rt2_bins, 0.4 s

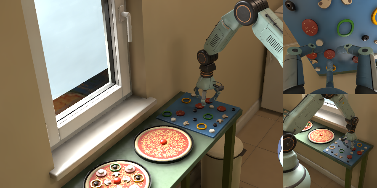R 468 -202 53, 2 -1 -100, 78 63 1, 38, tips 0 -27 134, 23 14 133, -23 13 133. Base. Camera -81 1436 1097, 42 -76 -50, -89 -46 -5

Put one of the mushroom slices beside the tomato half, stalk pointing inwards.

0 59 146 122 128 130 196 181 128 128 127 128 128 128 128 128 128 128 128 128
